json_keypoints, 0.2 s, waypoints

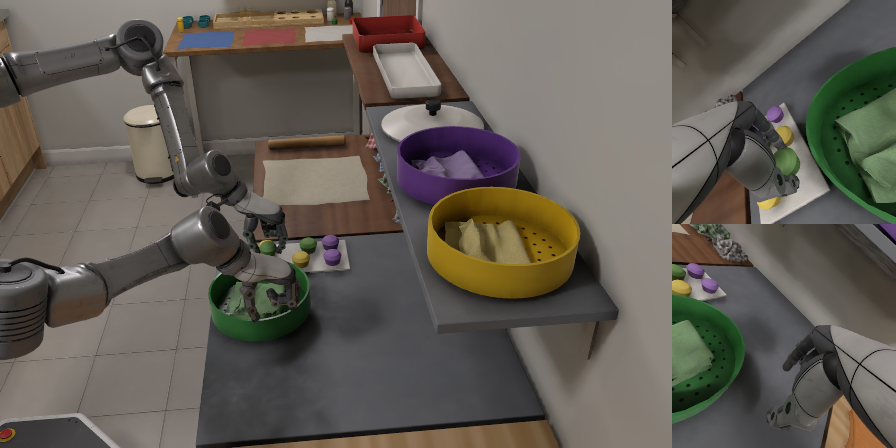R 724 -160 133, 0 0 -100, 97 26 0, 37, tips 13 14 134, 16 87 135, 7 47 80, -11 43 71. L 708 146 61, 0 0 -100, -100 0 0, 20, tips 14 -25 134, 16 -74 135, 7 -47 73, -11 -44 65. Base. Camera 779 -1116 919, 6 84 -54, 100 -9 -3
{"right": {"points": [723.6, -160.0, 252.5, 696.5, -167.4, 132.4, 751.3, -152.8, 132.6], "thumb": [12.6, 14.1, 134.2], "index": [16.3, 87.3, 135.1], "middle": [6.6, 46.6, 80.2], "ring": [-10.8, 43.4, 71.0]}, "left": {"points": [707.6, 146.0, 181.2, 687.7, 146.4, 61.2, 727.6, 146.4, 61.2], "thumb": [14.3, -24.5, 134.1], "index": [16.2, -73.9, 135.2], "middle": [7.1, -47.5, 73.4], "ring": [-10.7, -44.4, 65.1]}, "base": [0.0, 0.0, 0.000]}

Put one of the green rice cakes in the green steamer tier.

{"right": {"points": [723.6, -160.2, 252.6, 696.5, -167.6, 132.5, 751.3, -153.0, 132.7], "thumb": [13.0, 13.8, 134.2], "index": [16.3, 87.5, 135.1], "middle": [6.6, 46.6, 79.7], "ring": [-10.8, 43.4, 70.4]}, "left": {"points": [707.4, 141.5, 205.2, 694.9, 142.0, 85.2, 719.5, 142.0, 85.1], "thumb": [14.3, -28.3, 133.8], "index": [16.4, -70.7, 134.6], "middle": [7.1, -47.6, 73.3], "ring": [-10.8, -44.4, 65.0]}, "base": [0.2, -0.1, 0.000]}
